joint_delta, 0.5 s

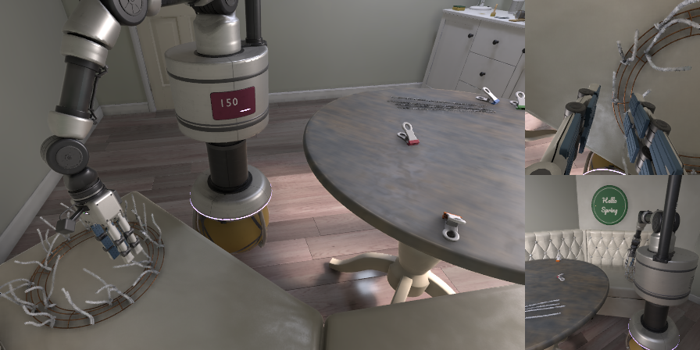R joints 48 82 64 22 37 -18, 452 -387 149, 16 15 -97, -72 -65 -22, 40. Torso joints 20. Camera 1019 -248 698, -76 30 -58, 38 93 -2

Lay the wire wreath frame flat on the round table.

R498696264486537521492
